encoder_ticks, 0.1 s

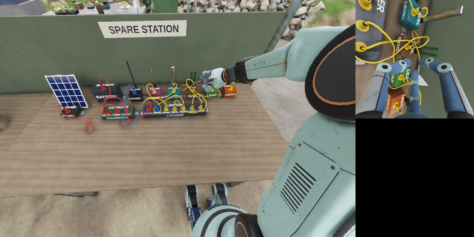R joints 9 13 104 69 32 -55, 598 27 162, 62 39 -68, 78 -27 56, 20, tips 0 -18 147, 16 9 146, -16 9 147. Torso joints 141. Base. Head -3 54. Camera 57 206 581, 58 -3 -81, -5 -100 0
2150,2191,3226,2832,2414,1425,20,0,-18,147,16,9,146,-16,9,147,141,0,0,2048,2015,2667

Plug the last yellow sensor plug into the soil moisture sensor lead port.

2161,2173,3237,2832,2413,1609,20,0,-18,146,16,9,146,-16,9,147,141,0,0,2048,2014,2665
